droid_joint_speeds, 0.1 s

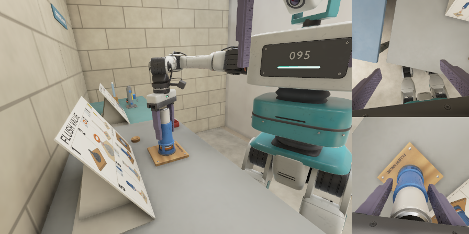R joints 103 84 -103 123 -89 89 115, 348 -373 99, 0 0 -100, 97 25 0, 76. L joints 138 12 -110 73 137 -97 56, 437 49 371, 0 0 -100, 0 -100 0, 128. Torso joints 327. Camera 741 125 383, -64 -70 -33, -72 69 -6

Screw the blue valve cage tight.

[0.14, -0.01, 0.17, -0.01, 0.18, 0.25, 0.00, 0.41, 0.00, 0.00, 0.00, 0.01, 0.00, 0.00, 0.00, 0.00, 0.000]
